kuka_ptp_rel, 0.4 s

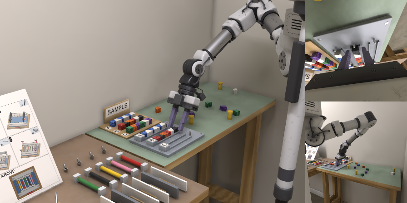R joints 31 111 -117 128 -78 31 158, 551 246 38, -11 42 -90, -97 -26 0, 35. Torso joints 626. Base. Camera -589 1162 701, 76 -54 -36, -57 -82 1

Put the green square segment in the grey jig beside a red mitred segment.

PTP_REL {A1 2.55, A2 1.07, A3 3.10, A4 1.09, A5 2.68, A6 2.70, A7 -6.14}
